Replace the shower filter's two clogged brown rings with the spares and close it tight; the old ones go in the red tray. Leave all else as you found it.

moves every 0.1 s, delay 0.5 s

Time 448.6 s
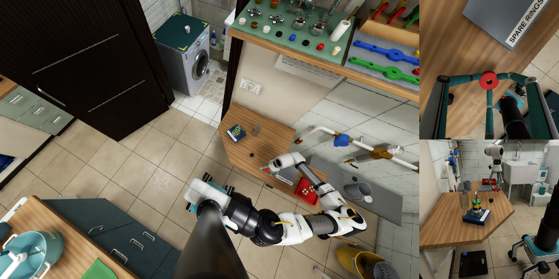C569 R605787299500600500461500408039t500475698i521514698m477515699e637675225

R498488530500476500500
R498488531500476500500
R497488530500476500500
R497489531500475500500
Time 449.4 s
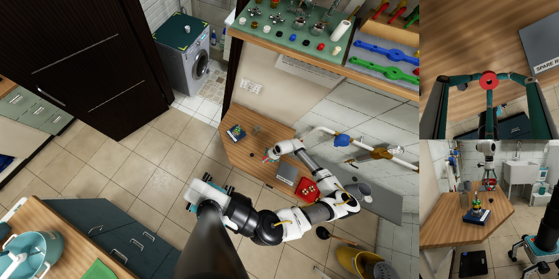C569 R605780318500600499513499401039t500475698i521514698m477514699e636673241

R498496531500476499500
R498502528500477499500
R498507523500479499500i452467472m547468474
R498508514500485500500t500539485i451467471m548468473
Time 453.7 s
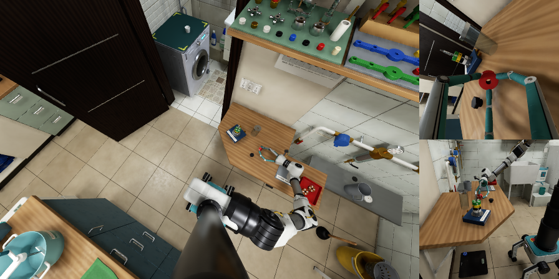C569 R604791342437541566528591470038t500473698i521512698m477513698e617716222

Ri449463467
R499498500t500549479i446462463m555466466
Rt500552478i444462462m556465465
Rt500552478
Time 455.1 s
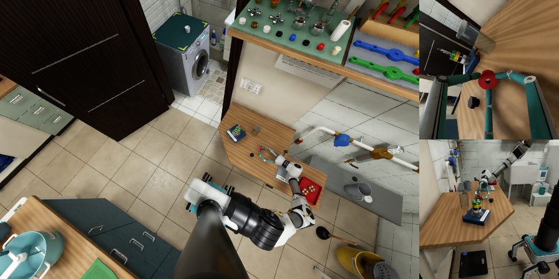C569 R604794342437540566528591471038t500472698i521510698m478511698e615717224

R506499492
R506499491t500504499
R506499491t500505499m501499499
R506499491t500505499
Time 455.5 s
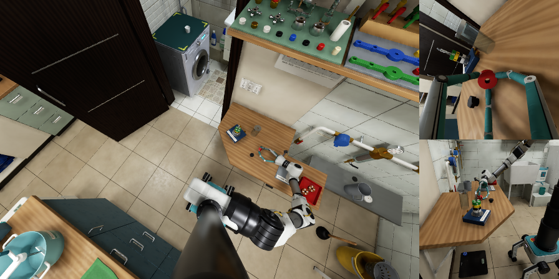C569 R604794341437541566528591470042t500468698i523510699m477511698e615717224

R506499491t500505499
R506499492t500505499
R507499492500500500500
R507500491t500503499i502501500m498501501
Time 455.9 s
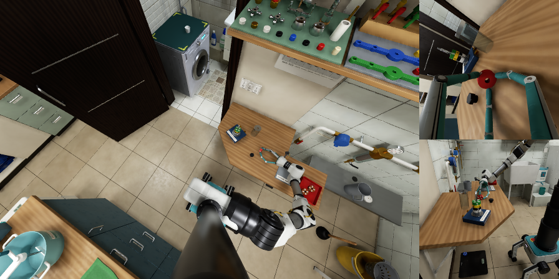C569 R607794339437541566528591470042t500468698i522511698m477513698e616717223

R506499492
R505498492
R504497494
R504496494
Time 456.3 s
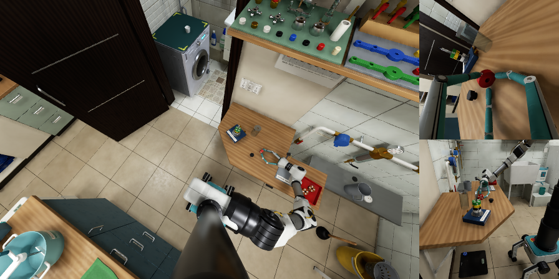C569 R609794336437541566528591470040t500469698i522510698m478512697e616716222

R505496494
R506495493t500500501
R506495492t500497501i502501500m498501500
R506495492t500497501i504503500m497502500
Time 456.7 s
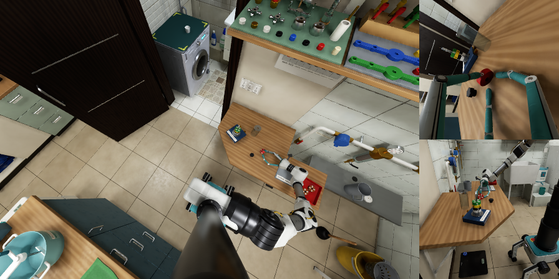C569 R611794334437541566528591470042t500470697i523511699m476513698e616716221

R506495492t500498501i504504501m497503501
R505495493t500498501m497502501
R503496494t500499501
R501497497m499501500
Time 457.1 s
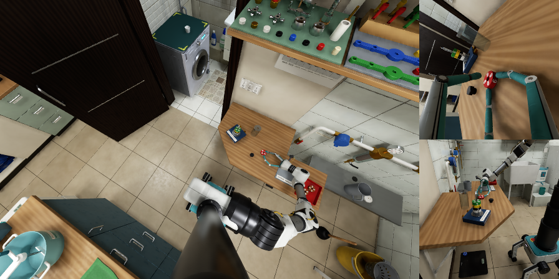C569 R613793332437541566528591470041t500472698i524512699m476513698e617715220

hold
hold
hold
hold
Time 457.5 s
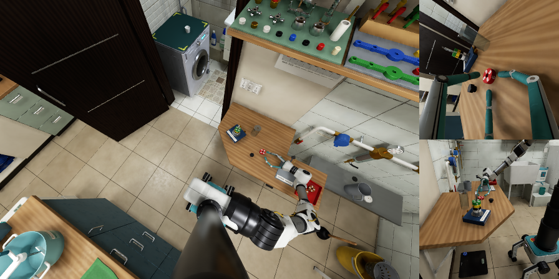C569 R615792330437541566528591470050t500468699i528515699m473515699e618714219

R498487500494499494500t500496500i503502500m497502500
R497478501489499489500
R495476503484500484500i503502500
R491483505482500482500
R488490508482500482500
R488494510481500482500
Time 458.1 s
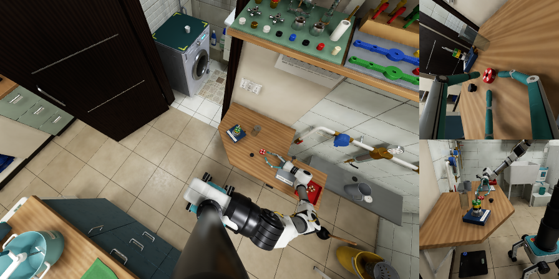C569 R616792329437541566528591470051t500468699i528515699m472516699e618714218

R488495510481500482500
R488495510481500481500
R488496510481500481500
R487497511481500481500
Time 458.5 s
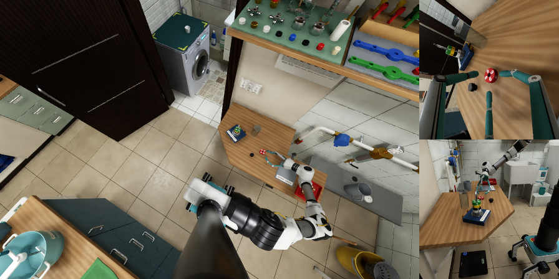C569 R615788330443558559540582458058t500464699i531518699m469518699e625703214

R488498511481500481500
R488498511480500481500
R488498511480500481500
R487498511480500481500e494486559
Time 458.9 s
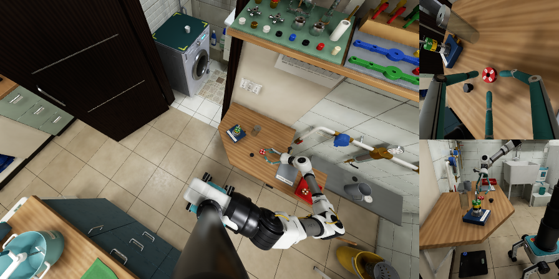C569 R612788332456578544554562444059t500464699i531518699m469518699e630693219

R487498511481500481500
R488498511482500481500
R492498508487500486500
hold
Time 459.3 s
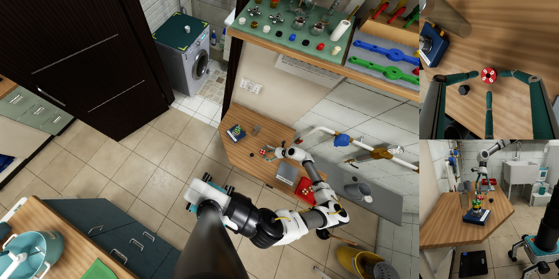C569 R609789334473593527564538434059t500464699i531518699m469518699e633687232

hold
hold
hold
hold
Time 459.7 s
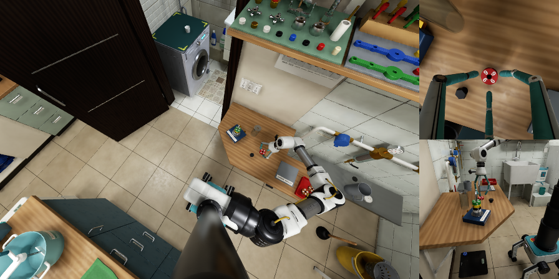C569 R607789336493599507569510429059t500464699i531518699m469518699e630683250

R498506499499500500500
R498514499
R498519499
R498519499t500502500i498499500m502499500
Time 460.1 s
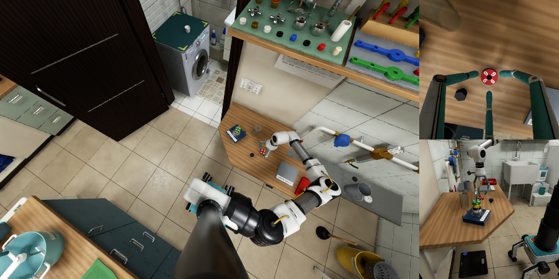C569 R607789336500600500570500428059t500464699i531518699m469518699e629682256

R498514499t500508500i496498500m507496500
R498510499t500505500i496498500m504498500
Rt500505500i496498500m504498500
Rt500504500i496498500m503498500
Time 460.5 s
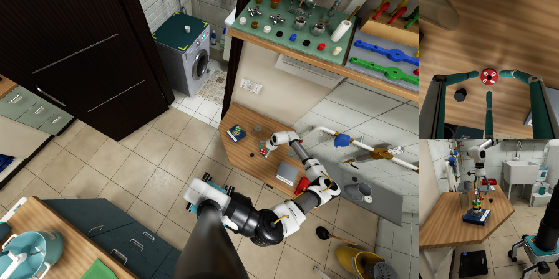C569 R607791336500600500570500428059t500464699i531518699m469518699e628683257

R499499500500500499500i496498500
Rt500514496i481489494m518489494
Rt500533487i458475481m541476481
Rt500544480i446468469m553469470
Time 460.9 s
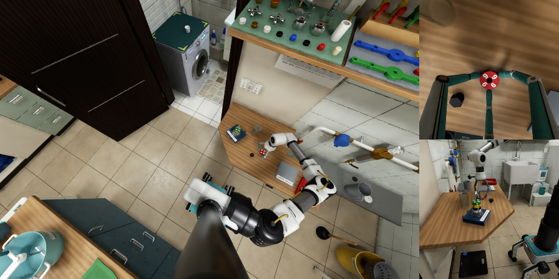C569 R607796336499600499570500428048t500470699i528516699m474515699e627686258

R499493500t500537485i454471476m545473477
R498484500t500533487i457471478m543472478
R493470504t500532488i458471478m541473479
R485456510t500531489i458471479
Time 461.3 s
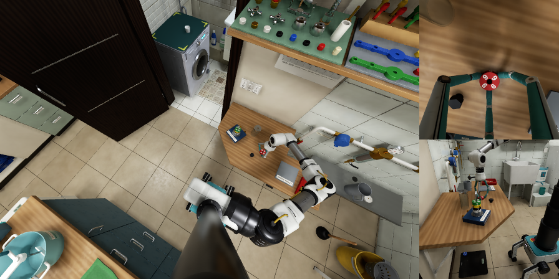C569 R607797336500600499570500428041t500474699i524515699m477513699e627686258

R475447518t500533488i457471478m542472478
R466443526
R459444531
R454446534
